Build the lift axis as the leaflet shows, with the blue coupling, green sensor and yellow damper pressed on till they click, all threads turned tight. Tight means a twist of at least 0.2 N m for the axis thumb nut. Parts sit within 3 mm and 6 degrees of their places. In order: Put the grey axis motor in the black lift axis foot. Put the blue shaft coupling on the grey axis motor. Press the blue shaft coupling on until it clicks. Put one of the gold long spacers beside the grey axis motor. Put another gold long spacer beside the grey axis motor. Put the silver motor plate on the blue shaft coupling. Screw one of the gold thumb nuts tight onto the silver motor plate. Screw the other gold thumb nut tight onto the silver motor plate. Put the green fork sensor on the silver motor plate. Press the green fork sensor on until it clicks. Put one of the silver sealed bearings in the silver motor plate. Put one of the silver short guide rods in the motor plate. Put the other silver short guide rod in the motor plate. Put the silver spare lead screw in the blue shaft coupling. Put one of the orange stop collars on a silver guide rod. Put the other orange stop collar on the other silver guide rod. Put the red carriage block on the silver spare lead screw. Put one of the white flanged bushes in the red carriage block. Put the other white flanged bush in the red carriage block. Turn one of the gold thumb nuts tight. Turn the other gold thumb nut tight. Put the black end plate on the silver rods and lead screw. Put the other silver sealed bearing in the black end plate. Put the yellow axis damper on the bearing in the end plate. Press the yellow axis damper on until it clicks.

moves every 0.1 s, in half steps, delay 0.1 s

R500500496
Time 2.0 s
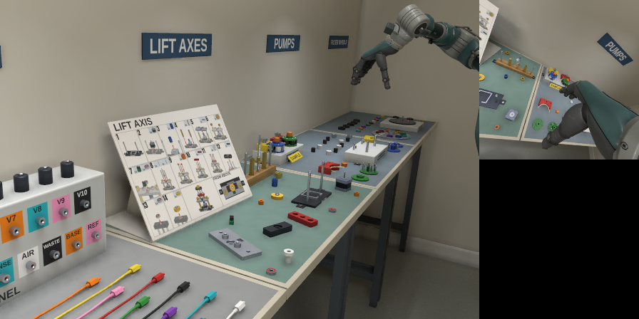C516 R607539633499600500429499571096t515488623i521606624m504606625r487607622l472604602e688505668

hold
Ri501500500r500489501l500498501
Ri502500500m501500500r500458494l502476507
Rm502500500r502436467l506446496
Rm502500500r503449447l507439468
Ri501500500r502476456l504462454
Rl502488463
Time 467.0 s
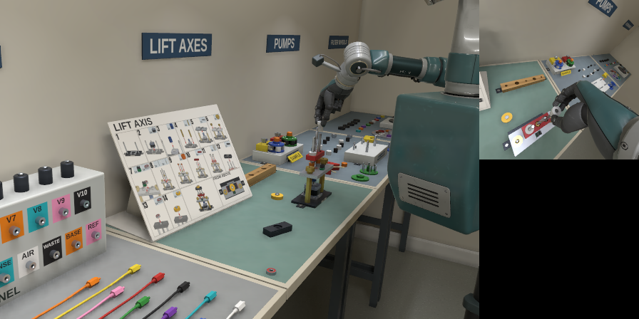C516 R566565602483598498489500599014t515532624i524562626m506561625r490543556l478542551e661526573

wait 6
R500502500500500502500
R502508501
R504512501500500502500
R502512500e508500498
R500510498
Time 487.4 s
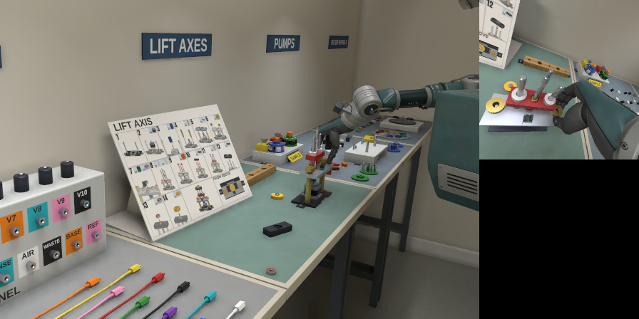C516 R572596609490599492440500580016t510532624i524563625m507563625r490542556l478542551e675539597

R499498496502538500500t512527489i498488496r500501499e472494503
R499498496500540498500
R499498496500538498500t515527490m498486494
R499498496500526500500
R499498496500512500500t518527489
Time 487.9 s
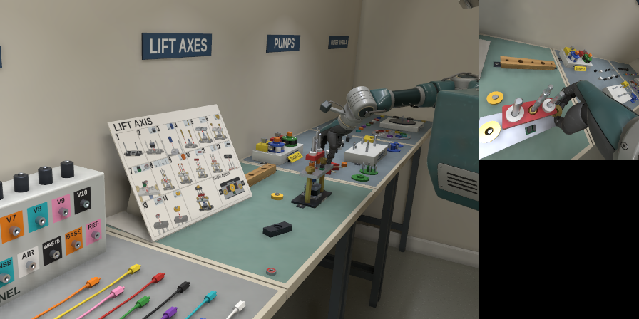C516 R572596609488599496470500595015t507533623i525563625m507563625r490543556l478542551e668538598

Ri497487495m499491496
hold
R497500497t516526489i497485495m500494497
hold
hold
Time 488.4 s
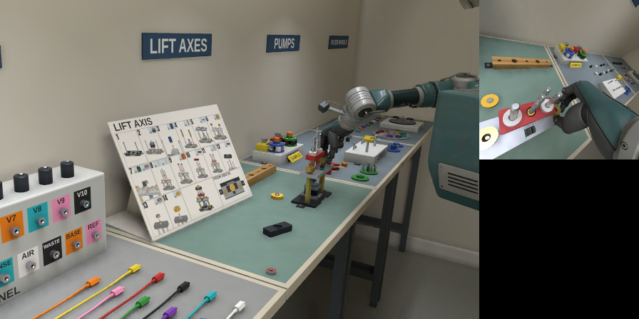C516 R573596609488599497475500597012t511534623i524565625m506557623r490543556l478542551e667538598

Rt516526489i497484494
Rt514525489m500496498
Rt508512496i498492497m500498499
Rt499500500i500500501m500501500
Rt500499500i500501500
Rt501499500i500502500m500502500
Rt502499500i500503500m500502500
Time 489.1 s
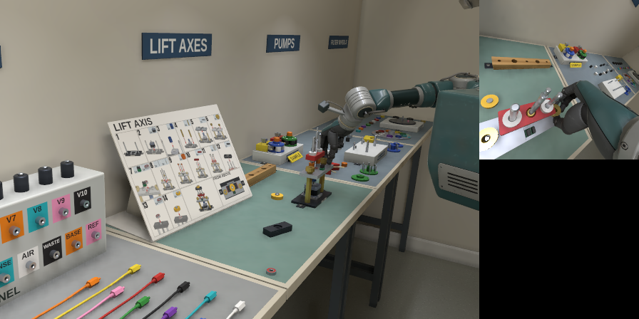C516 R573596609488599497475500597015t509531624i524566625m506558623r490543556l478542551e667538598

R497498495t502498500i500504500m500504500
Rt504492500i500506500m500510501r500499502l500500502
Rt506491500i500503500m501512502r500498506l501498505
Rt505494501i500501500r500499504l500498503
Rt502498501i500499500m500503501r500499507l501498505
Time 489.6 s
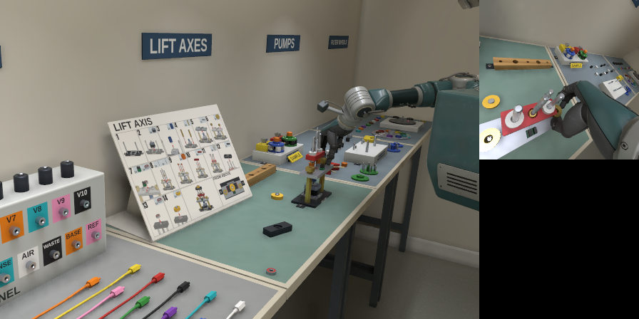C516 R572596609488599497475500597032t514523624i524572625m506569624r490541559l478541554e667538598

Rt500501501l500500503
Rr500499505
Rt500501500r500500502l500500502
Rr500500501l501499502
Rl500500501
Rl500500501
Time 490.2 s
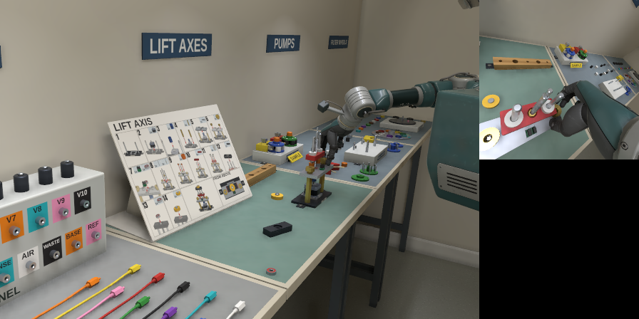C516 R573596609488599497475500597032t515523625i524571625m506571625r490540566l478540559e667538598

hold
R502500500
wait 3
R497490497
R495482495
R497470495
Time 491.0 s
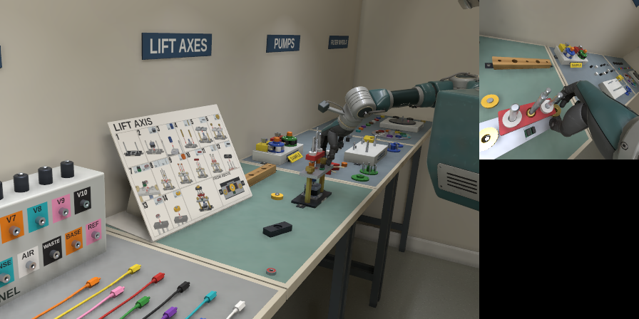C516 R573595609488599497475500597032t515523625i524571625m506571625r490540566l478539560e667537598

R502458493500502500500
R509434479500514500500
R515414461500528500500
R514404449500536500500
R514400447500536500500
